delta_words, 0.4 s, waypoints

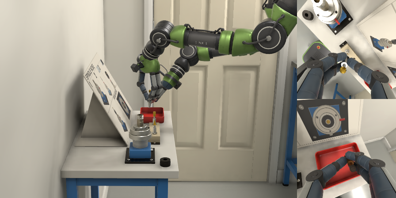R 26 538 1828, -56 77 30, 25 -19 95, 0, tips 0 -7 145, 12 7 146, -12 10 147. L 3 447 1547, 2 100 -3, -71 4 70, 1, tips 0 10 145, 12 -8 146, -12 -9 147. Base. Camera 626, 0 28 96, 100 0 0

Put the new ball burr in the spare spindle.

R down 1 tipaway 0t500504499i500498499m500494498 L left 19 up 35 near 72 tipnear 1 cw 8 tipright 1 close 1t500497499i500501500m500504499 B500500500
